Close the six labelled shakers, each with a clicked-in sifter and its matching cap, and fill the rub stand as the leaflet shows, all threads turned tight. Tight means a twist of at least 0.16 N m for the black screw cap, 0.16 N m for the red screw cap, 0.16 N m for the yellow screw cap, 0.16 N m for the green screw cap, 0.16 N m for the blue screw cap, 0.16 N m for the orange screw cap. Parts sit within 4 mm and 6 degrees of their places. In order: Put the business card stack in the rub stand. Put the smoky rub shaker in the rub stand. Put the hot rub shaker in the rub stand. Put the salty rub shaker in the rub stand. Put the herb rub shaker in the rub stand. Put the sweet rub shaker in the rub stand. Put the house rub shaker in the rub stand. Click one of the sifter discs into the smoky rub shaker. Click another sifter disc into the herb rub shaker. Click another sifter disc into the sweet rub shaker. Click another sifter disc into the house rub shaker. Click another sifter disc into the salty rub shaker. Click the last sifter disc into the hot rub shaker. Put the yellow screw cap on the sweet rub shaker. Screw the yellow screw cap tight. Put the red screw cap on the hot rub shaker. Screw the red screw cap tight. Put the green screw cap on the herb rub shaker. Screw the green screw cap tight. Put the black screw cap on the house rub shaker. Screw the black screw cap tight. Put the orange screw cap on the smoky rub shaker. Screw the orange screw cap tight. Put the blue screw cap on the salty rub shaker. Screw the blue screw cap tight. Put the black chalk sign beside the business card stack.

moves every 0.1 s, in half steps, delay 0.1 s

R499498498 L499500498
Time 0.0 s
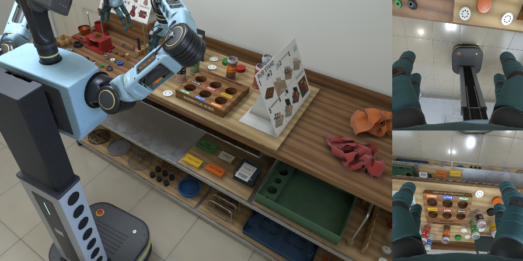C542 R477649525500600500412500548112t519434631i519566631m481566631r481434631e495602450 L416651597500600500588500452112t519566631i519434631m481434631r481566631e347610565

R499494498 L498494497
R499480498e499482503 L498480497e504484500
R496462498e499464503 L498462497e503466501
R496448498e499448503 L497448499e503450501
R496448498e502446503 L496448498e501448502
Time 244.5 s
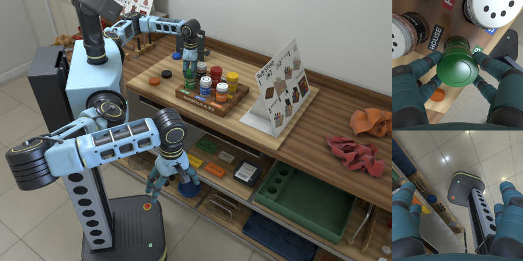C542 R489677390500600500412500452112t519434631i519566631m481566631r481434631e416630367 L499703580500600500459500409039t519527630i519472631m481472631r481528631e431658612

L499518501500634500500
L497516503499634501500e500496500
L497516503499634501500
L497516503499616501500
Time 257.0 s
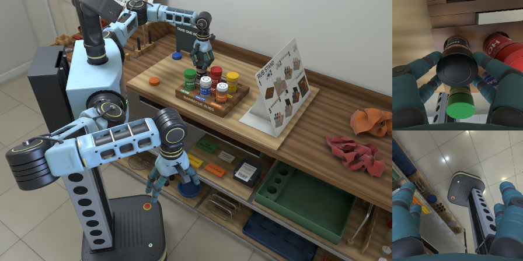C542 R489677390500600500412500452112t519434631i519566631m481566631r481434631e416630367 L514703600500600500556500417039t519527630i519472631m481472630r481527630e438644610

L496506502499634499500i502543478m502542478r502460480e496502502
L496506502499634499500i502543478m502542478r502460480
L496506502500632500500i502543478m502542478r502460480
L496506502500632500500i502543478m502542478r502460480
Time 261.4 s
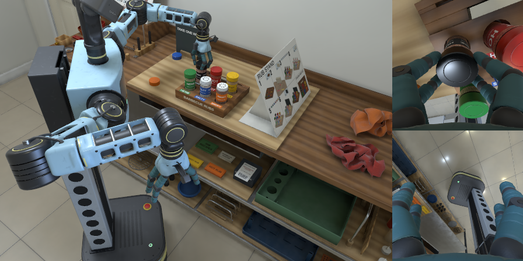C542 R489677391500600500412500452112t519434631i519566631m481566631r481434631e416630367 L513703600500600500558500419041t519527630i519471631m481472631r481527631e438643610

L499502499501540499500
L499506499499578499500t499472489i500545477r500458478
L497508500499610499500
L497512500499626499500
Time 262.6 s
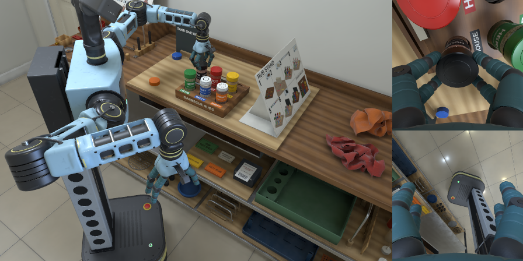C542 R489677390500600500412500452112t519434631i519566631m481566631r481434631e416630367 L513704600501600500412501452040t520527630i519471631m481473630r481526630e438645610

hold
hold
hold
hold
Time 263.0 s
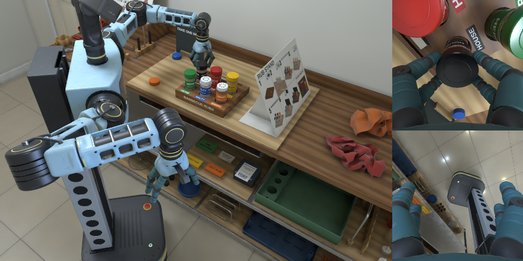C542 R489677390500600500412500452112t519434631i519566631m481566631r481434631e416630367 L513704600501600500408501461040t520527630i519471631m481473630r481526630e438645610

Lt499479493i500535486m500534486r500466486
Lt500492498i500513497m500512497r500488497
Lt500501500i500499500m500499500r500501500
Lt500503500i500497500m500497500r500503500
L497514500t500504500i500497500m500496500r500504500
Li500498500
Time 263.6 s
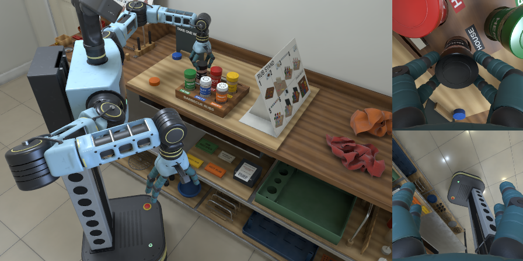C542 R489677391500600500412500452112t519434631i519566631m481566631r481434631e416630367 L513705600500600500408500461047t521530630i519467631m481469630r481529631e438646610

Lt500502500
Li500501500
L497492500t499506500i500496500m500495500r500507500
L497468500t499508501i500494500m500493500r500509500
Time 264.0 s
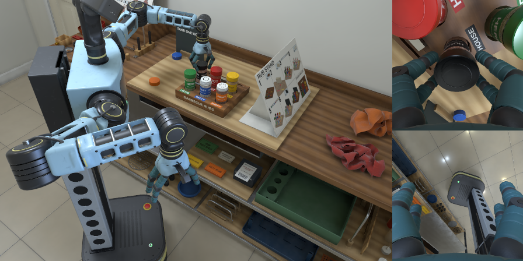C542 R489677391500600500412500452112t519434631i519566631m481566631r481434631e416630367 L513706600500600500408500462050t520532630i519466631m481467630r481532631e437646610

L497438500500492500500e503478497
L492408500500460500500t499504501
L483394501500424500500m500497501
L459408503500396500500
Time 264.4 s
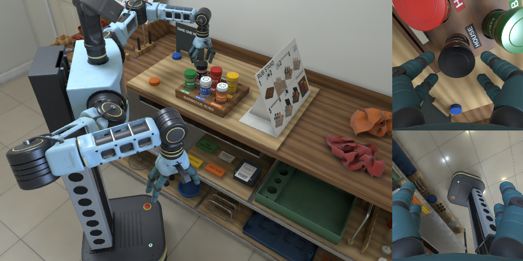C542 R489677391500600500412500452112t519434631i519566631m481566631r481434631e416630367 L512694600500600500415500447063t519539631i519461631m481461630r481539630e436642610

L432436506500384500500
L403476511500378503500
L383510512499376501500
L372536516499376501500
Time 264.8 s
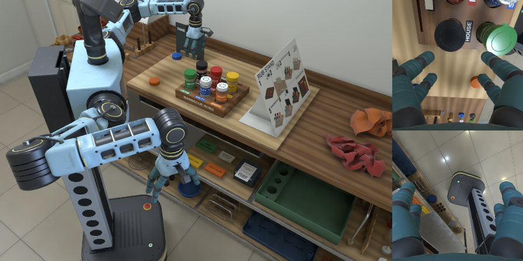C542 R489677391500600500412500452112t519434631i519566631m481566631r481434631e416630367 L500687601501600500463500407063t519540631i519460631m481460631r481540630e425644612

L369552513499376501500
L369558513500376503500
L369562513500376503500e373566479
L370566511499376501500e370572465
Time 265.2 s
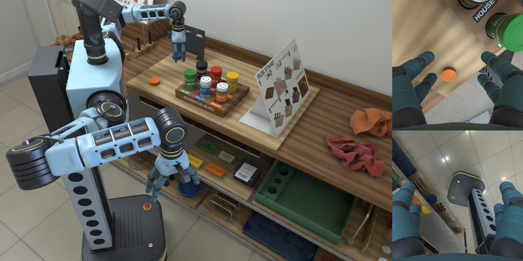C542 R489677391500600500412500452112t519434631i519566631m481566631r481434631e417630367 L480696604501600500529500404063t519540631i519460631m481460631r481540630e405654612

L373570511499376501500e375570453
L379580508499376501500e377562442
L389590509497376503500e388552436
L410602507499376501500e409538439
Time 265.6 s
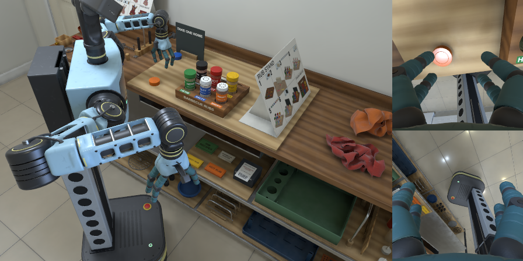C542 R489677391500600500412500452112t519434631i519566631m481566631r481434631e416629367 L459709606501600500587499451063t519540631i519460631m481460631r481540630e385665604

L431610505500380503500e433528449
L456604503500404503500e457518467
L475588501500432503500e479512481
L489558501500462500500e490504491
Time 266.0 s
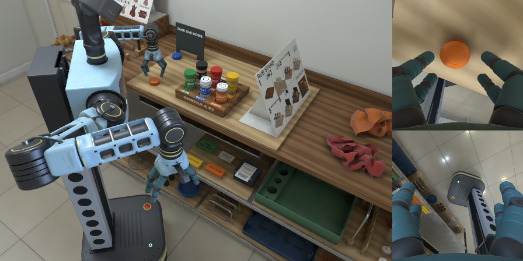C542 R489677391500600500412500452112t519434631i519566631m481566631r481434631e416630367 L452724607500600500600500496063t519540631i519460631m481460631r481540630e377668598

Le494502495
hold
hold
hold
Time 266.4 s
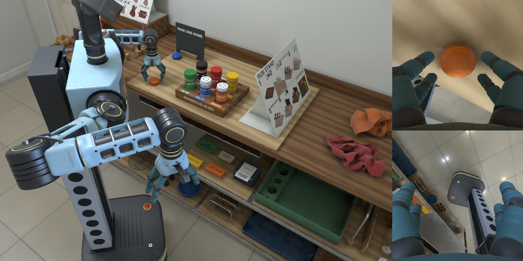C542 R489677391500600500412500452112t519434631i519566631m481566631r481434631e416630367 L452728607500600500600500505063t519540631i519460631m481460631r481540630e376669597

hold
hold
L503500500
hold
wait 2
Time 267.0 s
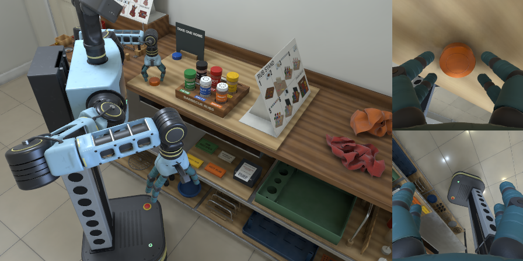C542 R489677391500600500412500452112t519434631i519566631m481566631r481434631e416630367 L452728607500600500600500504063t519540631i519460631m481460631r481540630e376669597

hold
L500510500
L499522501501500501500
L497530500
L497530500t500494501i500506501m500506500r500493501
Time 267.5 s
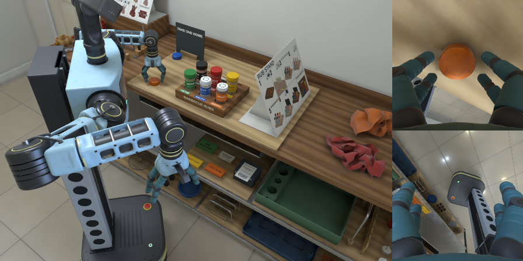C542 R489677391500600500412500452112t519434631i519566631m481566631r481434631e416630367 L452730607500600500600500504063t519540631i519460631m481460631r481540630e377668598

Lt500488501i500512501m500512500r500487501
L500510500t500488500i500512500
L500504500t500489500i500511500m500512500r500489500
Lt500497500i500501500m500506500r500500499
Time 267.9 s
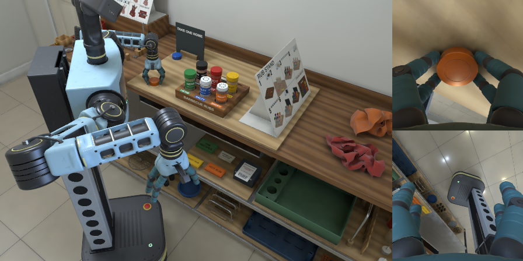C542 R489677391500600500412500452112t519434631i519566631m481566631r481434631e416629367 L452733607500600500600500504043t519529632i519469632m481469632r481529632e377668598

Lt500493498i500511498m500510498r500490498
Lt500482493i500529490m500527490r500472490
Lt500471488i500543480m500542480r500457480
L500496500500498500500t499469486i500545476m500545476r500455476
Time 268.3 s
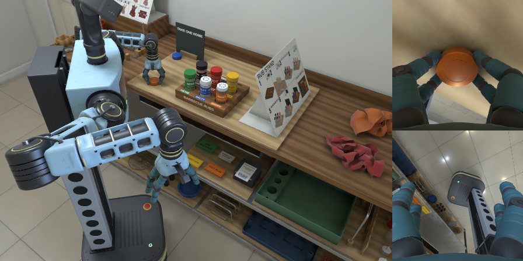C542 R489677391500600500412500452112t519434631i519566631m481566631r481434631e416630367 L452733607500600500600500504039t520526630i519471631m481471631r481527631e377668598

L501470499500490500500t499471488m500544477e497504497
L504440496500480500500r500457477e500508497
L514406491500466500500i500544477e509506505
L525384485500452500500e526498519
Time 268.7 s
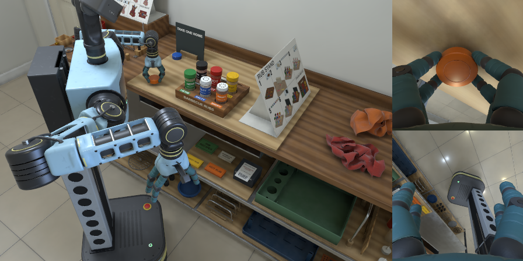C542 R489677391500600500412500452112t519434631i519566631m481566631r481434631e416630367 L453726606500600501599500513038t520526630i519471631m481472631r481527631e377669598

L543378474500442500500e547476538
L559382462500438500500
L577394451499436501500
L591408442499436501500
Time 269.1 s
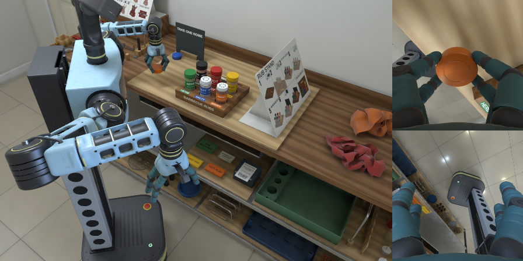C542 R489677391500600500412500452112t519434631i519566631m481566631r481434631e416629367 L461707602500600501590499543038t520526630i519471631m481472631r481527631e385665604

L603424434499436501500
L610436430500436500500
L617450425499436499500
L618460424499436499500
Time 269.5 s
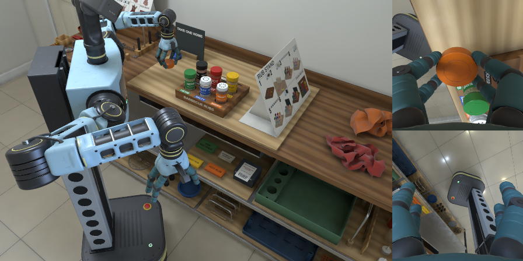C542 R489677391500600500412500452112t519434631i519566631m481566631r481434631e416629367 L477696592499600501570500571038t520526630i519471631m481472631r481527631e406654612

L621470421499436499500
L621476421499436499500
L622482419500436497500e639434475
L622486419500436497500e638438461
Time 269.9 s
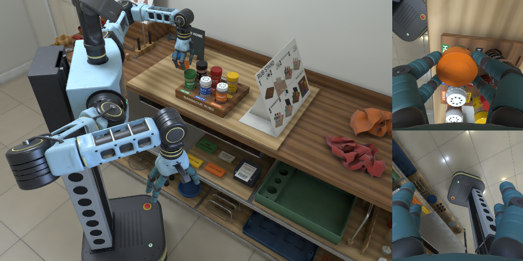C542 R489677391500600500412500452112t519434631i519566631m481566631r481434631e416630367 L496692580499600500542500591038t520526630i519471631m481472631r481527631e428643612

L622488419500434497500
L624490421500434497500
L624494421500434497500
L621500421500436497500
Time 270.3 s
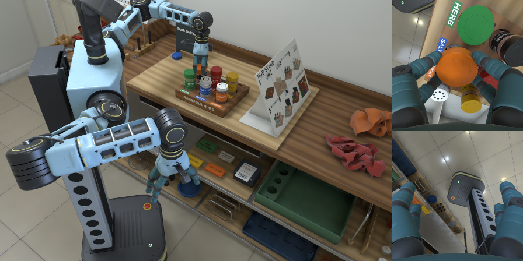C542 R489677391500600500412500452112t519434631i519566631m481566631r481434631e416629367 L516691568498600500508500600038t520526630i519471631m481472631r481527631e449636603

L618510424501436496500
L607522430501438496500
L581536447501444496500
L552544464500452494500
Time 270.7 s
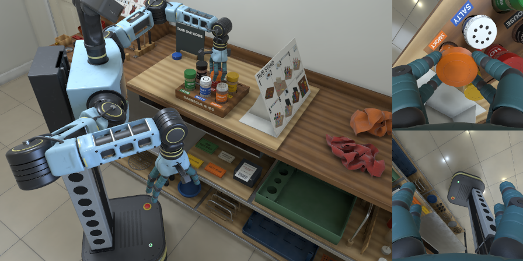C542 R489677390500600500412500452112t519434631i519566631m481566631r481434631e416629367 L534694556498600501471499596038t520526630i519471631m481472631r481527631e466635591

L525538482498468496500
hold
L503508500
hold
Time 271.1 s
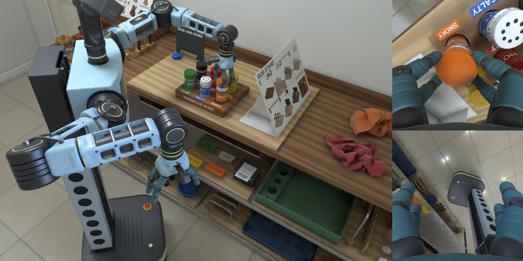C542 R489677390500600500412500452112t519434631i519566631m481566631r481434631e416629367 L536698554499600500461500592038t520526630i519471631m481472631r481527631e468636588

hold
hold
hold
Lt498472489i501544477m501544476r501457477
L496500502
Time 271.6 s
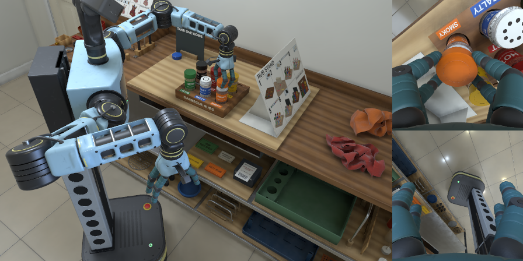C542 R489677390500600500412500452112t519434631i519566631m481566631r481434631e416629367 L537698554500600500461500592038t519526630i519471631m481472631r481527631e468637588

L494500503i501544477m501544476r501457477
Li501544476m501544476r501457477
Li501544476m501544476r501457477
Li501544477m501544476r501457477
Li501544477m501544476r501457477
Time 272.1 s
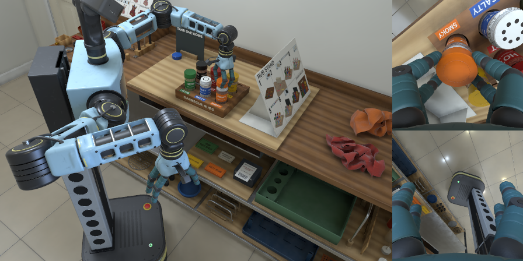C542 R489677390500600500412500452112t519434631i519566631m481566631r481434631e416629367 L536698554500600500461500592038t519526630i519471631m481472631r481527631e468637589

Li501544477m501544476r501457477
Li501544477m501544476r501457477
L497504500i501544477m501544476r501457477
L499512501i501544477m501544476r501457477
L499520501i501544477m501544476r501457477
L499526501i501544477m501544476r501457477
L499524501500510500500i501544477m501544476r501457477
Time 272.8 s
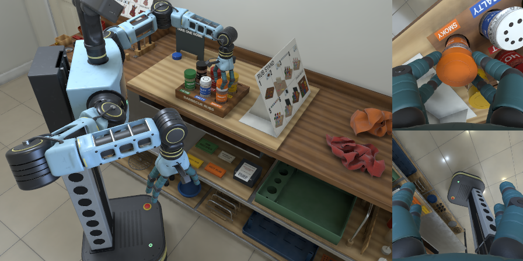C542 R489677390500600500412500452112t519434631i519566631m481566631r481434631e416629367 L537701554500600500461500592038t519526630i519471631m481472631r481527631e468638588

L497516503500532500500i501544477m501544476r501457477
L499506501500562500500i501544477m501544476r501457477
L496506502500592500500t499472489i502544477m502544476r502457477e500502500
L499506501500614500500i502544477m502544476r502457477
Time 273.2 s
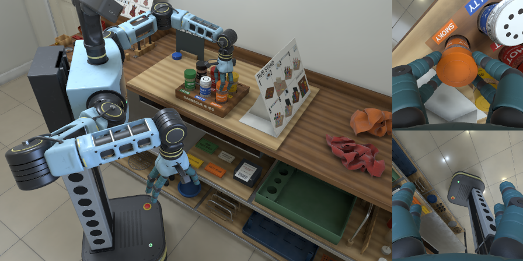C542 R489677390500600500412500452112t519434631i519566631m481566631r481434631e416629367 L537702555500600500494500600038t520526630i519471631m481472631r481527631e469639589

L499506501501626501500i502544477m502544476r502457477
L499504501501632501500i502544477m502544477r502457477
L499504501501634501500i502544477m502544477r502457477
L497506500501634501500i502544477m502544477r502457477
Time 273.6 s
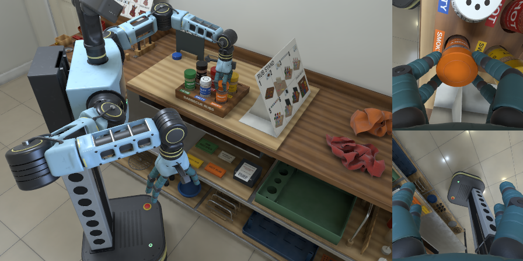C542 R489677390500600500412500452112t519434631i519566631m481566631r481434631e416630367 L537702554500600500560500580038t520526630i519471631m481472631r481527631e469640589

L497504500500632500500i502544477m502544477r502457477
L497506500500632500500i502544477m502544477r502457477
L497506500500634500500i502544477m502544477r502457477
L497506500501634499500i502544477m502544477r502457477e504504498
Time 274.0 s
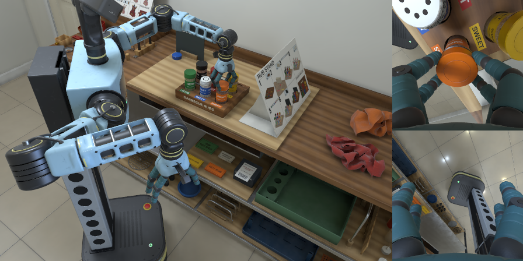C542 R489677390500600500412500452112t519434631i519566631m481566631r481434631e416630367 L537702554500600500595500530038t520526630i519471631m481472631r481527631e469641589

L497506500501634499500i502544477m502544477r502457477
L497504500501634499500i502544477m502544477r502457477
L497506500500634500500i502544477m502544477r502457477
L497506500501634501500i502544476m502544476r502457476
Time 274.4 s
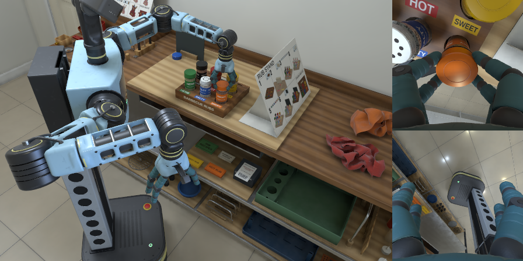C542 R489677390500600500412500452112t519434631i519566631m481566631r481434631e416630367 L537703554500600500591500460038t520526630i519471631m481472631r481527631e469642589

L497506500500632500500i502544477m502544476r502457477
L496506502500632500500i502544477m502544476r502457477
L496504502500634500500i502544477m502544476r502457477
L496504502500634500500t498473490i502544477m502544476r502457477e499502501
